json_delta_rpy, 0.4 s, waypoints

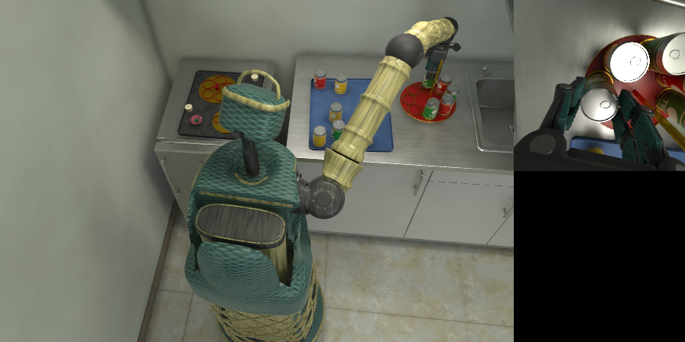R 869 -592 115, 0 0 -100, -100 0 0, 51. Base. Camera -691 -262 1602, 52 18 -83, 21 -98 -8

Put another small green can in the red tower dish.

{"arm": {"position": {"x": 0.4, "y": 0.0, "z": -9.6}, "grip": 0.37}}
